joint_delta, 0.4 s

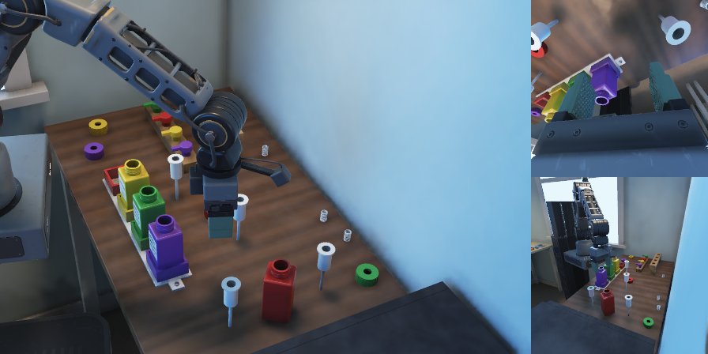R joints 27 27 98 0 56 -21, 482 -212 943, 0 0 -100, -10 -100 0, 70. Torso joints 458. Base. Camera 338 -1093 1728, 19 76 -62, 98 -21 5

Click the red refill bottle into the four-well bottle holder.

R516672246497581625500 B500500500
